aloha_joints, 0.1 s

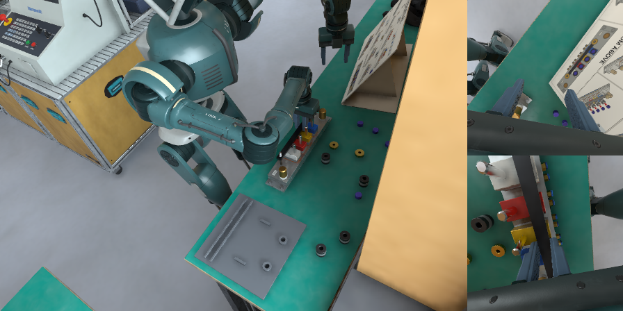R joints 80 1 -98 99 -102 83 13, 329 81 79, 0 0 -100, -100 8 0, 17. L joints 118 80 -122 125 -89 83 -21, 349 339 167, 0 0 -100, 90 43 0, 64. Torso joints 389. Base. Camera 670 -676 961, -43 48 -76, 86 49 -17
[2.054, 1.390, -2.130, 2.177, -1.550, 1.454, -0.368, 0.58, 1.392, 0.022, -1.715, 1.720, -1.773, 1.452, 0.231, 0.16, 0.389, 0.000, 0.000, 0.000]

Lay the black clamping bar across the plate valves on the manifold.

[2.054, 1.390, -2.130, 2.176, -1.549, 1.454, -0.369, 0.58, 1.390, 0.021, -1.718, 1.718, -1.774, 1.453, 0.230, 0.09, 0.389, 0.000, 0.000, 0.000]
